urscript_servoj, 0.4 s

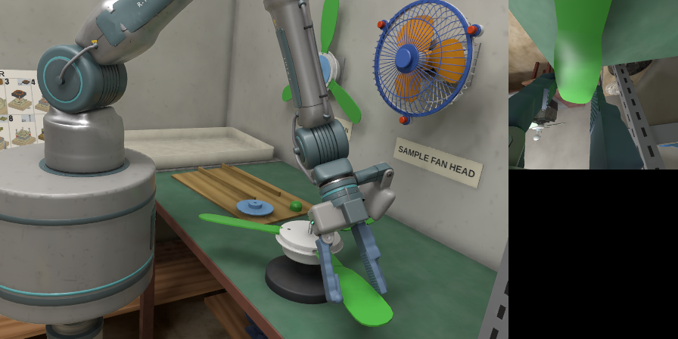R joints 36 41 118 64 -28 -3, 450 -438 117, 16 -64 -75, 95 -11 30, 57. Torso joints 255. Camera 34 -916 481, 36 88 -31, 93 -34 10
servoj([0.6367, 0.7156, 2.0552, 1.1153, -0.4805, -0.0473])
rq_move(94)
set_torso([0.255])

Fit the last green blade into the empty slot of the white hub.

servoj([0.6178, 0.7120, 2.0707, 1.1171, -0.4918, -0.0305])
rq_move(120)
